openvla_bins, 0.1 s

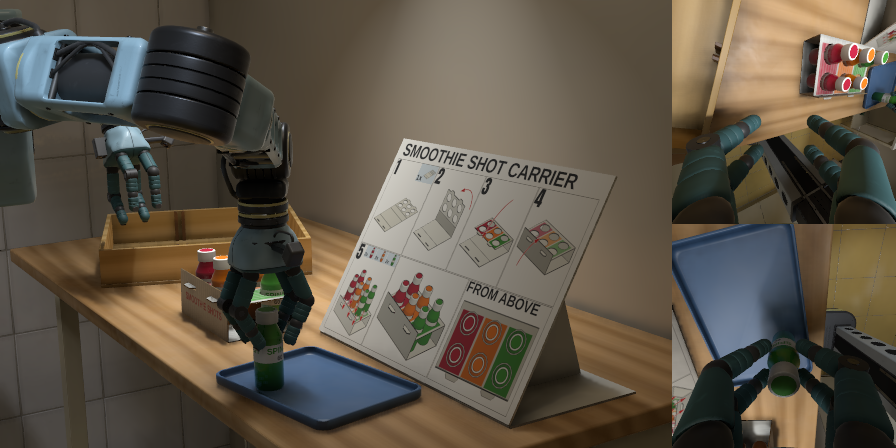R -82 131 1304, 2 98 20, -88 12 -47, 24, tips 19 -20 131, 19 20 131, -19 20 131, -19 -21 131. L -314 -25 1721, 26 94 -21, 43 -31 -84, 47, tips 19 31 131, 19 -32 131, -19 -31 132, -19 31 131. Base. Camera 471, -3 -98 -21

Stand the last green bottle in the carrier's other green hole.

128 128 128 128 128 128 50 128 130 128 128 126 128 128 126 128 128 130 129 128 128 128 128 128 128 107 128 128 128 128 128 128 128 128 128 128 128 128 128 128 128
